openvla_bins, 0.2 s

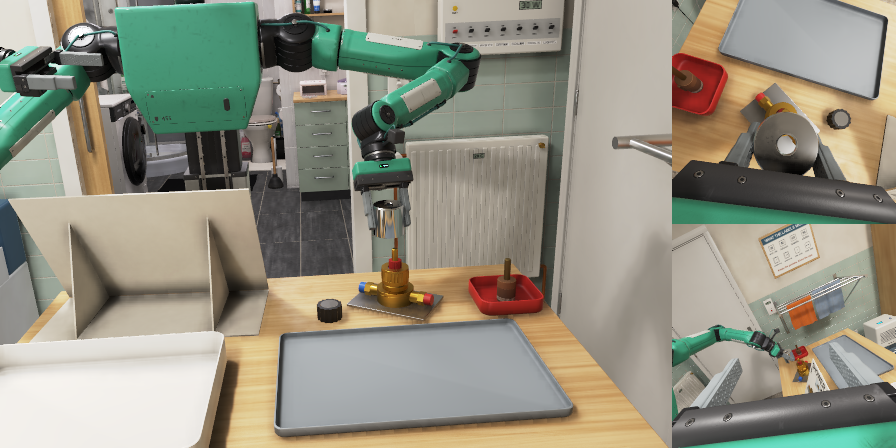R -432 -262 1058, 100 4 -3, -5 53 -85, 110. L 104 -5 1211, 13 97 -21, -98 10 -15, 59. Base. Camera 551, -4 -94 -32

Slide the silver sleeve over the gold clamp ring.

128 128 128 128 128 128 255 132 139 107 128 128 128 114 128 128 128
